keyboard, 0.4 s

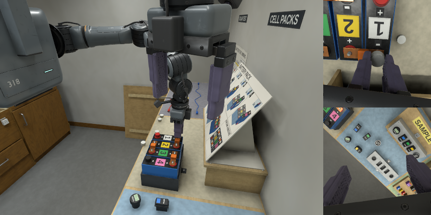R 34 110 249, 3 100 5, 73 1 -69, 94. L 65 430 609, 0 100 -1, 33 1 95, 23. Base. Camera 563, -1 45 89, 100 2 0

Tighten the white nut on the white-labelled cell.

L> f1 e51 x7
